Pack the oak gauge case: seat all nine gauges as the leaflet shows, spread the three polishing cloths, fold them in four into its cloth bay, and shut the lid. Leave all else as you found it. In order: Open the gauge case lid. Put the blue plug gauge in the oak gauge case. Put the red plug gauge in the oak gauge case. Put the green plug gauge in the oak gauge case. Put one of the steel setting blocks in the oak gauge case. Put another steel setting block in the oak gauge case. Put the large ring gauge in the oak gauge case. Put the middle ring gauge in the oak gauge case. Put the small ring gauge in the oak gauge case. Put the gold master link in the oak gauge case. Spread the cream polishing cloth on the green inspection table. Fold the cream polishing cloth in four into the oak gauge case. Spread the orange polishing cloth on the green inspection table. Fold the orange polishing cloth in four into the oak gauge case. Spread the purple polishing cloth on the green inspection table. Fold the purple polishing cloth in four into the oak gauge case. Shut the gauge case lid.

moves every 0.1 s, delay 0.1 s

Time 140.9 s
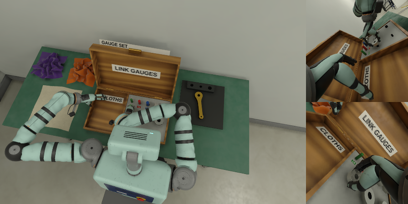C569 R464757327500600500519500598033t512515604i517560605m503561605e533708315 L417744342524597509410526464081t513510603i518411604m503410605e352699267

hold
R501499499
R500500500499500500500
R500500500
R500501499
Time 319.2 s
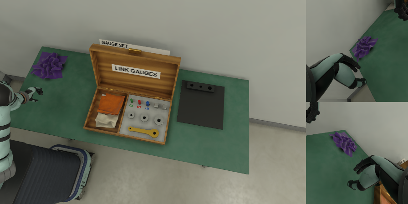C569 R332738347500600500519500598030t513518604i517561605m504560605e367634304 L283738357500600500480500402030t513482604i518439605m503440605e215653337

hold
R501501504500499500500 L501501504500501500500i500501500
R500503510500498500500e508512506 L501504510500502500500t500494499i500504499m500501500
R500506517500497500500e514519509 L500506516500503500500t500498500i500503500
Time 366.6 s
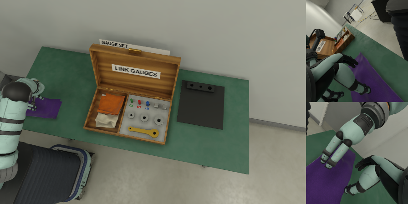C569 R316757355500600500404500527058t513504605i518574606m504574605e368656316 L308757336500600500401500512067t512501605i518421605m503421605e238657342

R495500502500494500500 L505500499500506500500
R497499501 L503499499
R499499500500499500500 L501499498500501500500
hold
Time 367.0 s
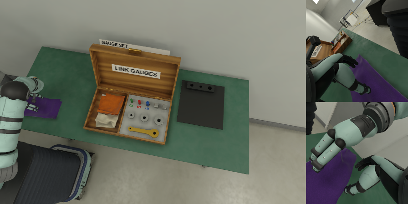C569 R315758357500600500402500520058t513504605i518574606m504574605e364657317 L310758336500600500402500520067t512501605i518421605m503421605e244656341

L500499499
hold
R499500498 L500500499
R497504497500498500500 L499504497500498500500
R496509496500496500500 L498509494501496500500
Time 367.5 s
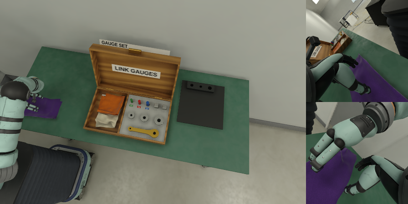C569 R314758357500600500402500519058t513504605i518574606m504574605e364657317 L310759336500600500402500519067t512501605i518421605m503421605e244656341

R494516495501494500500 L497516492501494500500
R492521494501493500500 L497521491500493500500
R494522495500495500500 L498522494500495500500
R497520497 L499520496
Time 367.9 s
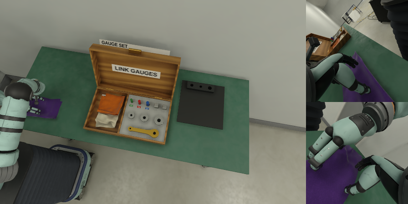C569 R312767355500600500401500511058t513504605i518574606m504574605e363664320 L309767333499600500401499511067t513501605i518421605m503421605e240666344

R499514498 L500513498500499499500
R500507499 L500507498
hold
Ri500501500
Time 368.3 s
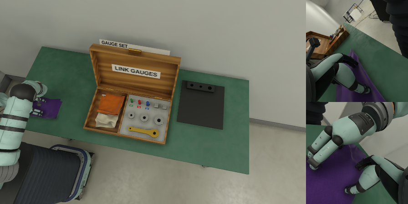C569 R311773355500600500400500510058t513504605i518574606m504574605e362670321 L309772333500600500400500509067t512501605i518421605m503421605e238674346

Rt500504500i500498500m500498500
Rt500509500i500495500m500497500
Rt501513500i499492500m500495500 Lt500498500i500502500m500503500
R500500499t501519498i499488499m500492499 L500500499t500496500i500505500m500505500
Rt501519496i499487498m500490498 L500501499t500496500m500505500
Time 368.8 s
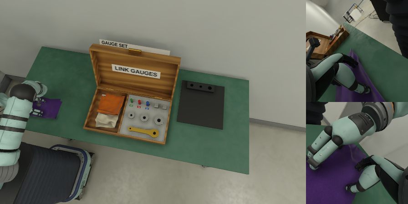C569 R311772355500600500400500510048t513511605i518570606m504571605e362670321 L309772333500600500400500509066t513500605i518422605m503422605e238675346

Rt501518495i500486497m500488498 Lt500496500i500505500m500505500
R500499499t501513496i500488497m500489498 Lt500496500i500505500m500505500
Rt500509498i500491499m500491500 Lt500496500i500505500m500505500
Rt500506499i500494499m500493500 Lt500496500i500505500m500505500
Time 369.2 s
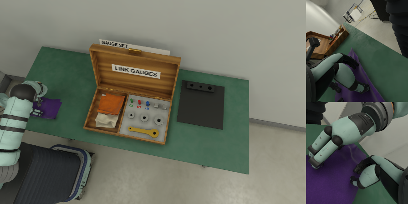C569 R311773355500600500400500510012t514532601i517554603m504559603e362671321 L309773333500600500400500509056t513496605i518428605m503428605e238675346

Rt498489504i501506503m500502502 Lt500496500i500505500m500505500
Rt498492505i501503503m500499502 Lt500496500i500505500m500505500
Rt499494504i500502502m500498501 Lt500495500i500505500m500505500
Rt500501501i500497500 Li500505500m500505500
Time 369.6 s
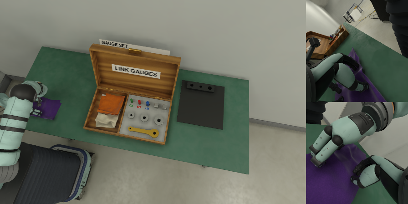C569 R311773355500600500400500510013t513529603i518554605m504555605e362671321 L309773333500600500400500509047t513492605i518433605m503433605e238675346

Rt500505500i500495500m500495500 Lt500495500i500505500m500505500
Rt500505500m500496500 L500499499t500495500i500505500m500504500
Ri500496500m500496500 Lt500495500i500505500m500504500
Rt500505500i500494500m500495500 Lt500495500i500505500m500504500
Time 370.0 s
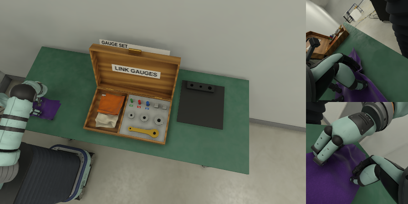C569 R311773355500600500400500510007t513531605i518550606m504550605e362671321 L309773333500600500400500509037t512488605i518438605m503439605e238675346

Rt500505500m500495500 Lt500495500i500505500m500504500
Rt500506500i500494500m500495500 Lt500495500i500505500m500504500
Rt500506500i500493499m500495500 Lt500495500i500506500m500504500
Rt500507499i500494498m500495500 Lt500495500i500506500m500504500
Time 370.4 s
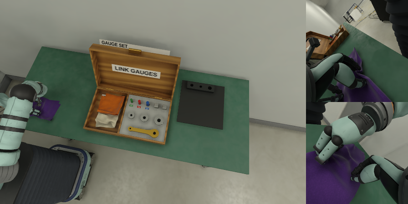C569 R311773355500600500400500510000t513534605i518545606m504545605e362670321 L309773333500600500400500509027t512483605i518444606m503443605e238675346

Rm500495500 Lt500494500i500506500m500504500
Rt501511497i499495498m500498499 Lt500494500i500506500m500504501
R500499499t503519493i498491496m500496497 Lt500494500i500506500m500505501
Rt504526490i498486494m500495496 Lt500494500i500507500m500505500
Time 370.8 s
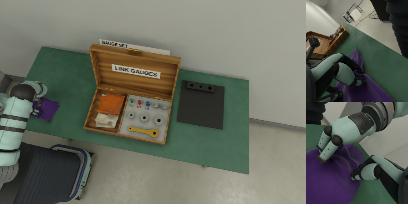C569 R311773355500600500400500510000t511535606i518540605m504540606e362670321 L309773332500600500400500509016t512478605i518450606m503448605e238675346

Rt505526489i498486493m500494496 Lt500494499i500507499m500506499
Lt500494499i500508498m500506499
Lt500494500i500507498m500506500
Lm500505500
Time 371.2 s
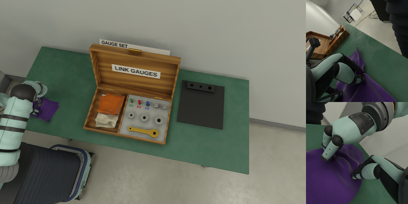C569 R311773355500600500400500510000t511540604i518539604m503541605e362671321 L309773333500600500400500509005t512473605i518457606m503454605e238675346

Lt500493500m500506500
Lt501494498i499503499m500502499
Lt502485495i498508496m501506497
Lt503477492i498514494m501508496
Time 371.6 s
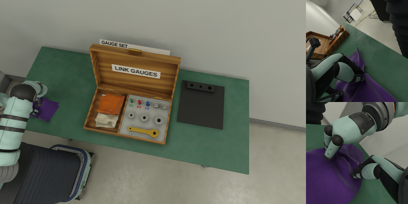C569 R311773355500600500400500510000t511542604i518539604m502541605e362671321 L309772333500600500400500509001t512472606i518459605m503457606e238675346

Lt503474489i498516492m501509495
Lt503474490
hold
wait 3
R501494499
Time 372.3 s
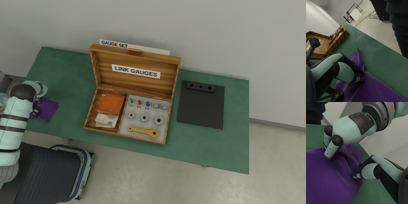C569 R311773355500600500400500510000t511542604i518539604m502541605e362670321 L309773333500600500400500509000t512471605i518459605m504458606e238675346

R501490499t503512495i498493497m501498499
R501489499500499500500t502489501i500511502m500513501
R500490498t502469501i501529502m499528501
R500492499t503468501i502531501m500529500
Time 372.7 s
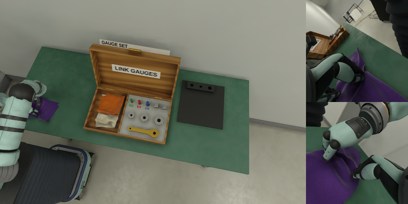C569 R312770355500600500400500509000t510541604i518541605m503544606e362668321 L309773333500600500400500509000t512471605i518459605m504458606e238675346

R500495500t502471500i499524500m501520500
R500497499i499512498m502510499
hold
hold
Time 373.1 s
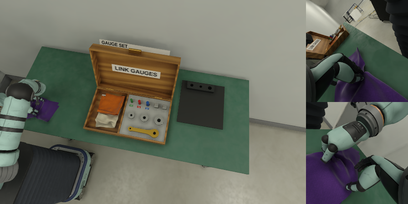C569 R311768355500600500400500509051t513508605i518571606m503572606e362666320 L309773333500600500400500509000t512471605i518459605m504458606e238675346

hold
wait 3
R500499499
R500500499
R500501499
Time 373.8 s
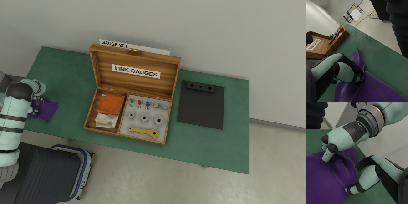C569 R311768354500600500400500509056t513505605i518573605m504574605e362666320 L309773333500600500400500509000t512471605i518459605m504458606e238675346

R500503499
R500504499
R500505499
R500505499
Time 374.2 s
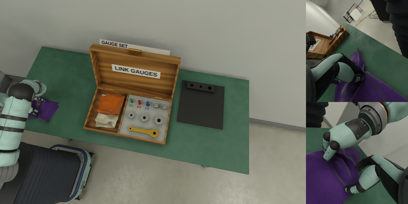C569 R311770354500600500400500509056t513505605i518573605m504574605e362668321 L309773333500600500400500509000t512471605i518459605m504458606e238675346

R500505499
R500504499
R500502499
R500501499
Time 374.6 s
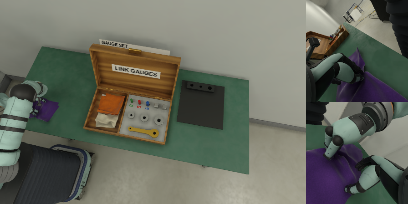C569 R312773355500600500400500509056t513505605i518573605m504574605e362670321 L309773333500600500400500509000t512471605i518459605m504458606e238675346

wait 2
Rt500502500i500496500m499497500
R500500499t500504500i500494500m500495500
hold
Rt500504500i500494500m500495500
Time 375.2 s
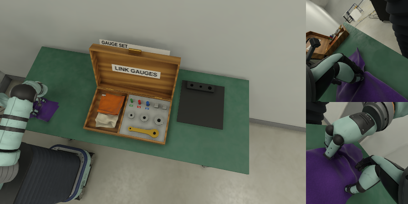C569 R311773355500600500400500509053t513506605i518570605m503572605e363671321 L309773333500600500400500509000t512471605i518459605m504458606e238675346

Rt500504500i500495500m500495500
Rt500504500i500495500m500495500
Rt500504500i500495500m500495500
Rt500504500i500496500m500496500
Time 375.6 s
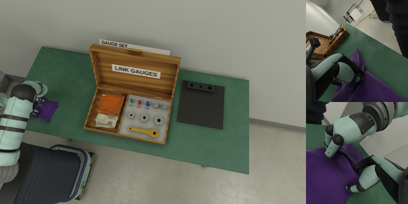C569 R311773355500600500400500509043t513510605i518564605m504566605e362671321 L309773333500600500400500509000t512471605i518459605m504458606e238675346

Rt500505500i500496500m500496500
Ri500496500m500496500
Rt500505500i500496500m500496500
Rt500505500i500496500m500496500
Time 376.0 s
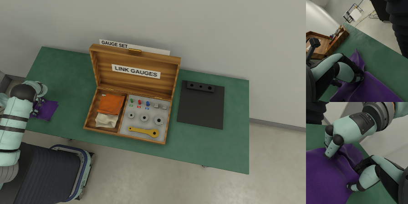C569 R311773355500600500400500509035t513513605i518560605m504562605e362671321 L309773333500600500400500509000t512471605i518459605m504458606e238675346

Rt500505499i500496500m500496500
Rt500506500i500496500m500496501
Ri500495500m500496501
Rt500504500i500495500m500496500
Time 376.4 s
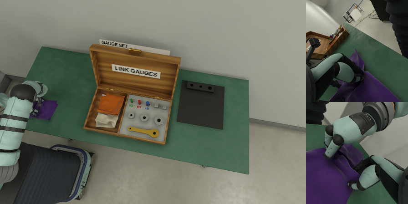C569 R311773355500600500400500509026t513518604i518555605m504557605e362671321 L309773333500600500400500509000t512471605i518459605m504458606e238675346

Rt500505500i500495500m500495500
R501501499t500505500i500495500m500495500
Rt500505500i500495500m500495500
Rt500505500i499494500m500495500
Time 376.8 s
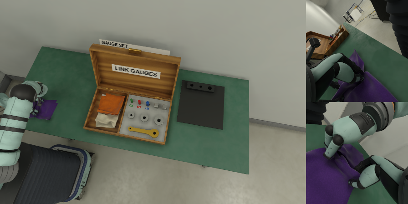C569 R311773355500600500400500509016t513522605i518550606m504551605e362671321 L309772333500600500400500509000t512471605i518459605m504458606e238675346

Rt500506500i499494500m500495500
Rt500507500i500493499m500495500
Rt500507499i500492498m500494499
Rt500508499i500496499m500494499
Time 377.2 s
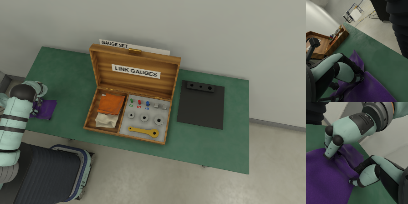C569 R311773354500600500400500509009t513525605i518546606m504546606e362671321 L309773332500600500400500509000t512471605i518459605m504458606e238675346

R500501499t500503499m500495500
Rm500495500
Rt500507498i499495498m500499499
Rt501516495i499490496m500497497
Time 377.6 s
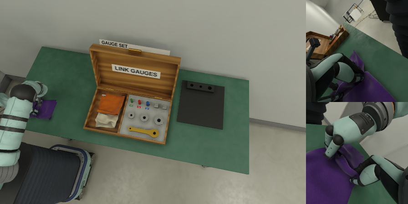C569 R312773354500600500400500509002t513528605i518543606m504541606e362671321 L309773333500600500400500509000t512471605i518459605m504458606e238675346

R500500499t502524491i498486494m500495496 L500499499
R500496499t503524490i498485493 L500495499
R500491499 L500490500
R500485500500501500500t502525490m502492496 L500485500
